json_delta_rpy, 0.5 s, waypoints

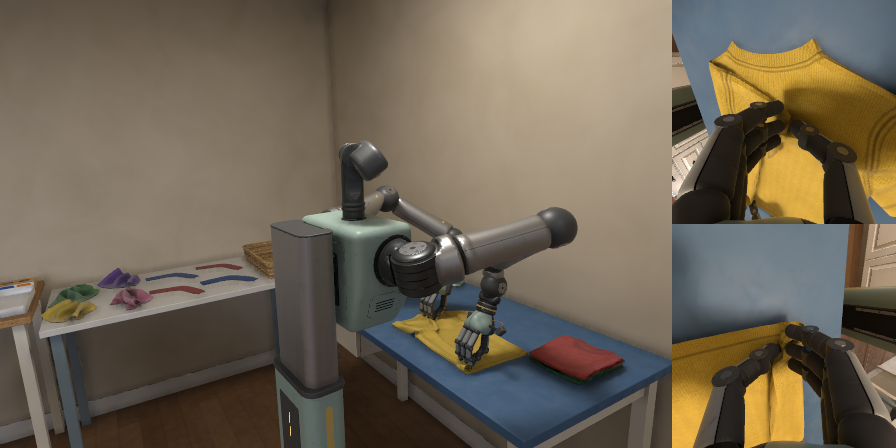R 362 -136 871, -42 0 -91, -90 11 42, 7, tips 0 -15 145, 23 10 147, 0 10 146, -23 11 147. L 484 162 877, -42 0 -91, 90 -9 -42, 5, tips 0 16 146, 23 -9 146, 0 -7 145, -23 -10 146. Base. Camera -581 -986 1559, 50 84 -21, 86 -51 -5

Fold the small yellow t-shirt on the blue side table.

{"right": {"position": {"x": 6.9, "y": -0.4, "z": 0.8}, "grip": 0.14, "thumb": {"thumb_x": 0.0, "thumb_y": -3.3, "thumb_z": -0.1}, "index": {"index_x": 0.0, "index_y": 5.6, "index_z": 0.0}, "middle": {"middle_x": 0.0, "middle_y": 7.1, "middle_z": 0.8}, "ring": {"ring_x": 0.0, "ring_y": 5.6, "ring_z": 0.0}}, "left": {"position": {"x": 5.8, "y": -1.3, "z": 0.6}, "grip": 0.15, "thumb": {"thumb_x": 0.0, "thumb_y": 3.0, "thumb_z": -0.8}, "index": {"index_x": 0.0, "index_y": -7.3, "index_z": 0.1}, "middle": {"middle_x": 0.0, "middle_y": -10.2, "middle_z": 1.7}, "ring": {"ring_x": 0.0, "ring_y": -7.2, "ring_z": 0.1}}}
